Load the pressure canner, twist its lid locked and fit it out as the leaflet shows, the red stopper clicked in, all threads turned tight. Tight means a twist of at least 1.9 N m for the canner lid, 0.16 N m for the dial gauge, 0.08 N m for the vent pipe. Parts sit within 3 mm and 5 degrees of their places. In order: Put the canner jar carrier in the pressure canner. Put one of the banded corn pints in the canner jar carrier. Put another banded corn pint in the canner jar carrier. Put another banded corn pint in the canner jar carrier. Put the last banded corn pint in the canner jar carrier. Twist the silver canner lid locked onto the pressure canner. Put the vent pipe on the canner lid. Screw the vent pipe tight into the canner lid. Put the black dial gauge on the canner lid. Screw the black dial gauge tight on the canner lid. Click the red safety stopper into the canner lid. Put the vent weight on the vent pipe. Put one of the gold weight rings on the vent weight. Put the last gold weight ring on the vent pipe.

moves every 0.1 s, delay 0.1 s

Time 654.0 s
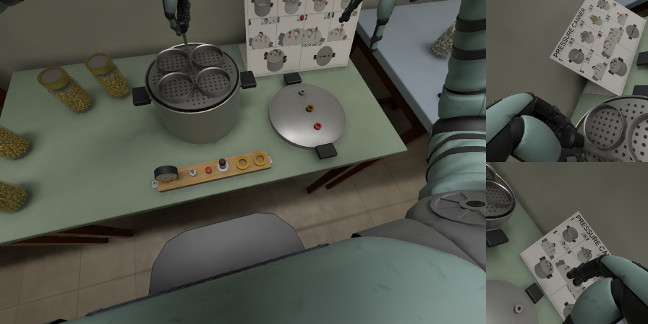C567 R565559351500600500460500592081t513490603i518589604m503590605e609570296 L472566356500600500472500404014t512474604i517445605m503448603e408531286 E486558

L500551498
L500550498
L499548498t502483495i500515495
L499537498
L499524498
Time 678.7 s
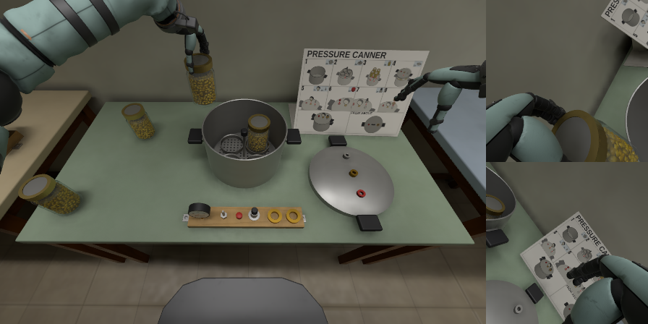C555 R592563328500600500483500599081t513490603i518589604m503590605e621574263 L475561376500600500463500407066t513500605i518421606m503421605e417532300 E500545

L539493480500515500500e516501505
L533505483500513500500e514507505
L519511489500508499500e508510504
L506512495500503499500e503509502
L499506498
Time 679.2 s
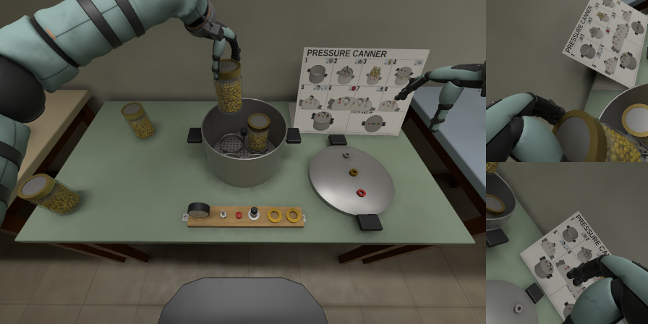C555 R592563327500600500483500599081t513490603i518589604m503590605e621573263 L492563368500600500443500418066t513500605i518421605m503421605e423532302 E500545

hold
hold
hold
hold
hold
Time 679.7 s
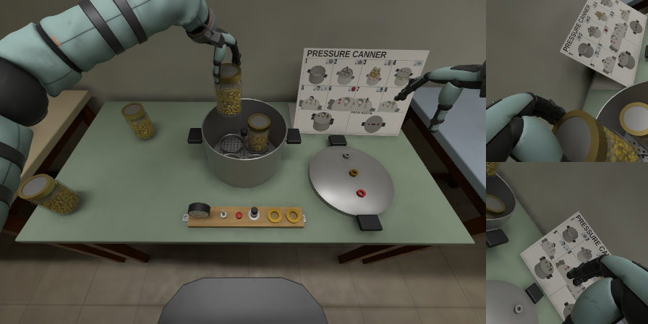C555 R592563328500600500483500599081t513490603i518589604m503590605e621574263 L492564368500600500443500418066t513500605i518421606m503421605e423534302 E500545

hold
L498496498
hold
hold
hold
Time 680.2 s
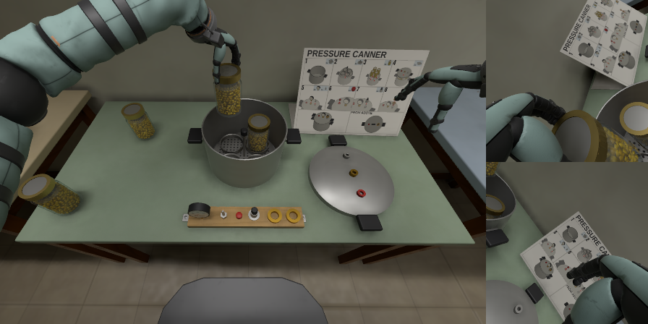C555 R592563328500600500483500599081t513490603i518589604m503590605e621574263 L492564368500600500443500418066t513500605i518421606m503421605e422534302 E500545

L498502497
L498510496
L499524497
L499536498
L499544498
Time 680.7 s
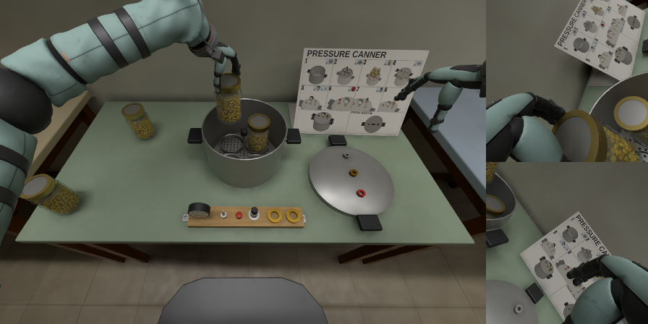C555 R592563328500600500483500599081t513490603i518589604m503590605e621574263 L492574367500600500443500418066t513500605i518421606m503421605e421538302 E500545

L499545498
L499545498
L499542498
L499532498
L499522498
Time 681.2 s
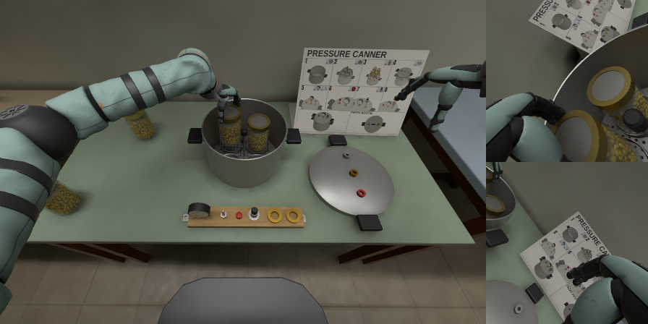C555 R592563327500600500483500599081t513490603i518589604m503590605e622574263 L492600367500600500443500418066t513500605i518421606m503421605e421552301 E500545

L499512498t500473499m501510500
L500505498
hold
L499497498
hold
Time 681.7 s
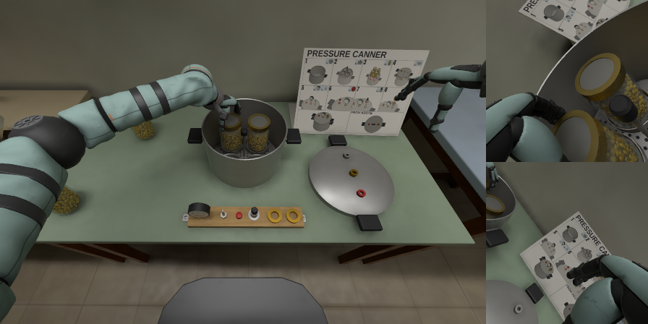C555 R592563327500600500483500599081t513490603i518589604m503590605e621574263 L492606367500600500443500418066t512500605i518421606m504421606e421557300 E500545

hold
L499498498
L499501498t501480500i499515500m500508499
Lt500493501i500505501m500503500
L499498499t500501500i500499500m500499500
Lt500501500i500498500m500498500
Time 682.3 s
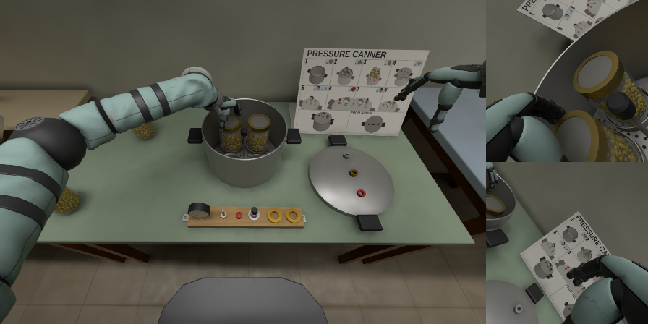C555 R592563328500600500483500599081t513490603i518589604m503590605e621574263 L492607367500600500443500418067t512501605i518421606m504421606e421558300 E500545

Lt500501500i500498500m500498500
Lt500501500i500498500m500497500
Lt500505499i500494499m500494500
Lt501507499i500493499m500492500
hold
L499498498
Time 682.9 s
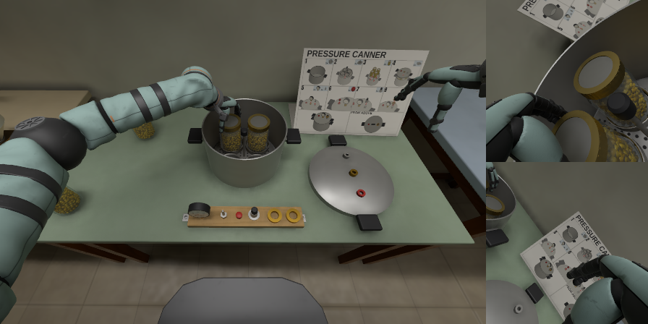C555 R592563328500600500483500599081t513490603i518589604m503590605e621574263 L492607368500600500443500418080t512507604i518413605m504414606e422558301 E500545

L499497498
L499491499i499500500m500499499
L497482499
L490469500500498500500
L481461503500495500500e488476499
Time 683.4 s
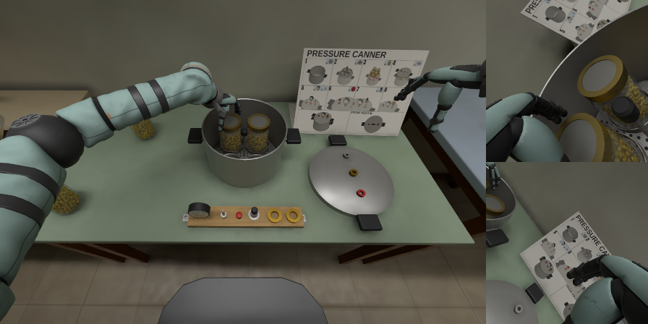C555 R592563328500600500483500599081t513490603i518589604m503590605e621574263 L491604367500600500443500418081t513510603i518411604m504411605e421556301 E500545

L466467506500491500500
L454480508500489500500
L448492509500488500500
L446500510500487500500
L446503510500486500500
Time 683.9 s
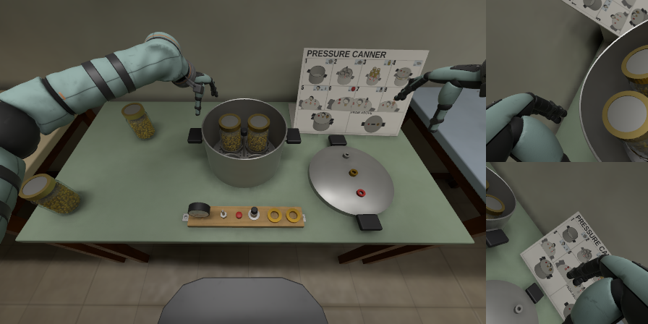C555 R592563328500600500483500599081t513490603i518589604m503590605e621574263 L472591372500600500458500409081t513510603i518411604m504410605e409547297 E500545

L447504510500486501500
L447504509500486501500
L447504509501487500500
L447504509501487500500
L446504510500486500500
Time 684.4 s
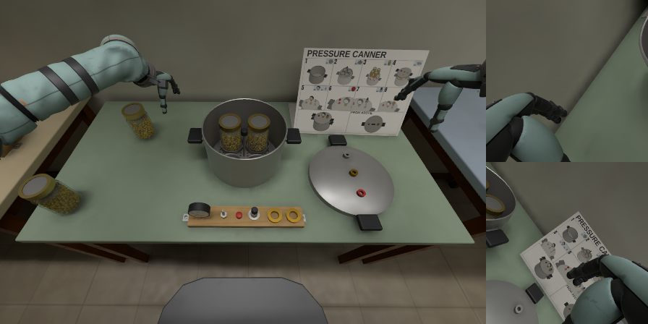C555 R592563328500600500483500599081t513490603i518589604m503590605e621574263 L442593378500600500483500401081t513510603i518411604m504410605e399548291 E500545

L447504510500486501500
L448503510500487501500e499499499
L449503509500487500500
L454503508501488500500
L469507505501492501500
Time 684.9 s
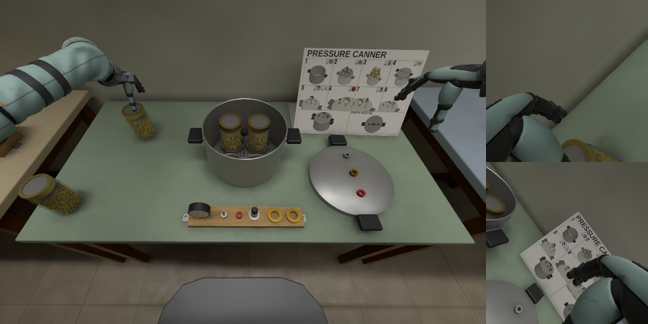C555 R592563328500600500483500599081t513490603i518589604m503590605e622574263 L413596384501600500509499400081t513510603i518411604m504410605e396548289 E500545

L484509502500496501500
L494505500
hold
hold
hold
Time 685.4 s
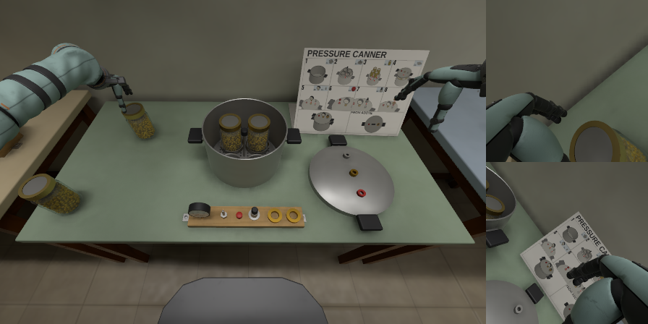C555 R592563328500600500483500599081t513490603i518589604m503590605e622574263 L404600386500600500517500401081t513510603i518411604m504410605e397550289 E500545

hold
L501499499
hold
L501498499
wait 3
L500503498
L501508498500499500500
